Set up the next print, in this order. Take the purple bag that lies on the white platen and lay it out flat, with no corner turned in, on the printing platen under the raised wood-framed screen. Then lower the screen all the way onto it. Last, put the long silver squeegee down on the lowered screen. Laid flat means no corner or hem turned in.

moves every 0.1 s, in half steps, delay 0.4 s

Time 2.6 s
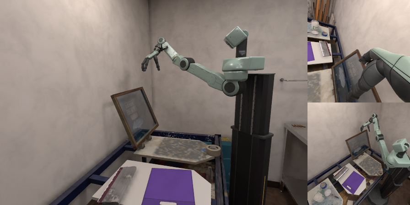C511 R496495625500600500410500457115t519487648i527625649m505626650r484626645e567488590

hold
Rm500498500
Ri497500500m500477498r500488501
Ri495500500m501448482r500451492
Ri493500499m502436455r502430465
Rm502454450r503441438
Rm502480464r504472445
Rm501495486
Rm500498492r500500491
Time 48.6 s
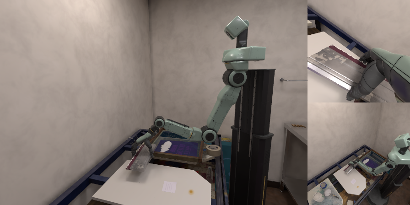C511 R480642524500599487403503524115t519491648i527626648m505627648r484626646e594611522

R576500576502502501500
R576500576502504501500
R577500575
R575500574501502498500
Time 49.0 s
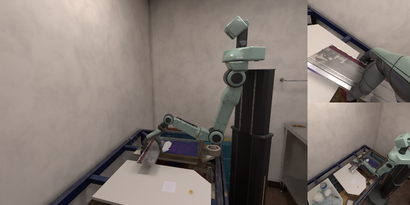C511 R496642541499599487404502527115t519491648i527626648m505627648r484626646e608614524

R574498575501504498500
R576500576500504500500
R576500576500504500500t499523502i499479504r500491502
R577500575
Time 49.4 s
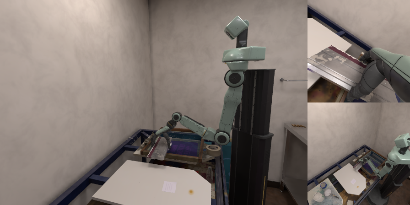C511 R513642557497599488404501529115t519491648i527626648m505627648r484626646e618616524

R571502572501502498500
R564508568503504499500
R553518558
R542528550
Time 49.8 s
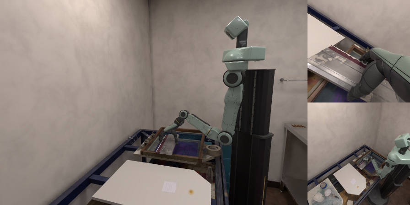C511 R528643572496599488405500531115t519491648i527626648m505627648r484626646e623616523

R528538541
R516544530
R508542520
R505536512500502500500t498518503i499482504m500494500r500492502
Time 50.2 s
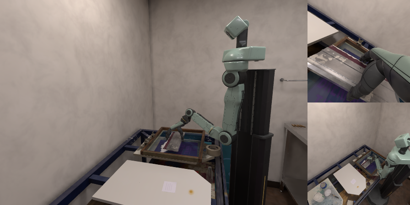C511 R542645587495599489406499533115t519491648i527626648m505627648r484626646e624616523

R504524506t499508501i500493502m500497500r500497501
R502514501t500501500i500501500m500501500r500501500
R500504500t500501500i500502499r500502499
hold
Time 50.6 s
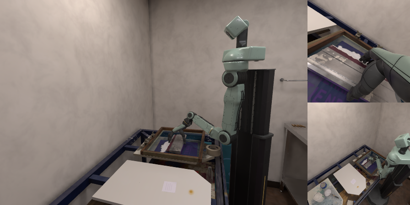C511 R546655594496599488406500533115t519491648i527626648m505627648r484626646e624616524

hold
Ri500499500m500500499
Rt500501500i500498501m500499500r500499500
Rt500498500i500502499m500502498r500502499
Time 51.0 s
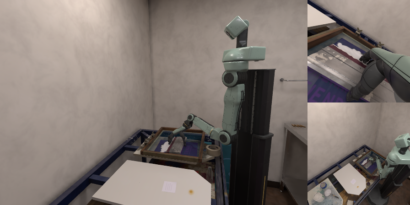C511 R546658595496599488406500534115t520489647i527628648m505628648r484628645e625616524

Rt500496499i500504498m500504497r500505498
Rr500505498
Rt500496499m500503499r500502499
Rt500496499m500501501r500499500
Rt500495498i500502499m500502500r500501499
R500494500t500492496i500505497m500505497r500505496
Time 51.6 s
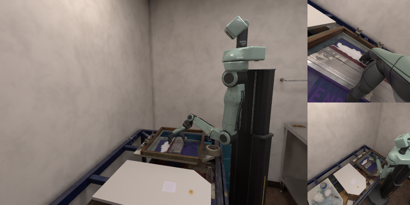C511 R546658595496599488406500534115t519487647i527628647m505630646r484630644e625616524

R500484500t500491494i500509494m500508494r500508494
R500468500501500503500t501493495r500507495
R501452498t500496497i500504497m500503498
R503436499503500508500m500500501
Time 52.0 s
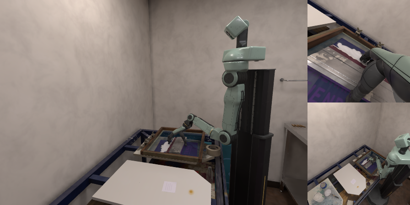C511 R546658595496599488406500534115t519480644i527632645m505635645r484633642e625616524

R503426499504502513500m500499501
R505422498505502516500
R504418497506502519500
R503426499506502519500
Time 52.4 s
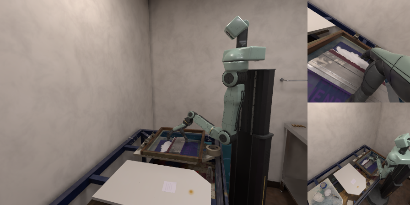C511 R546648595492599490406496534115t520473640i527639640m505641641r484640637e624616524

R503438499505502516500
R502456501504502511500
R502474501502500505500
R500488500
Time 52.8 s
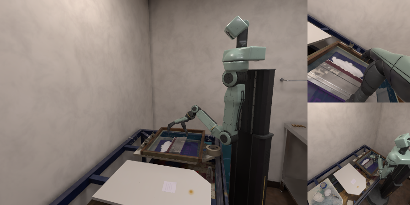C511 R547630594479598495408482535115t519473640i527639640m505640641r484640637e626616523

R498496499499500502500
hold
R500500500
hold
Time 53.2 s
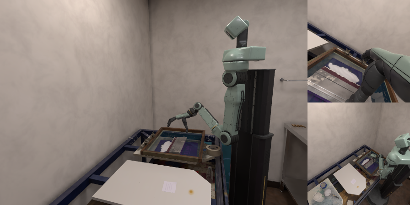C511 R547624595473596497409476535115t519473639i527639640m505640641r484640637e626616523

hold
hold
hold
hold
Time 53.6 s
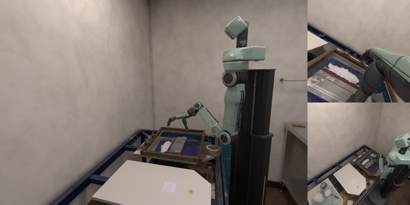C511 R547623594473596497410476535115t519473640i527639640m505640641r484640637e626616523

hold
hold
hold
hold
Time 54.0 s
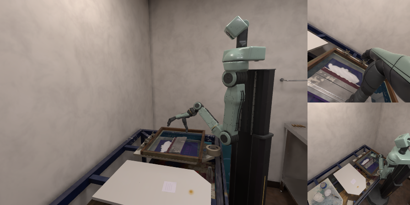C511 R547623595473596497410476535115t519473640i527639640m505640641r484640637e626616523

hold
hold
hold
hold
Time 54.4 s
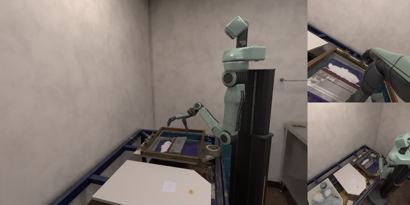C511 R547623594473596497410476535115t519473640i527639640m505640641r484640637e626616523

done
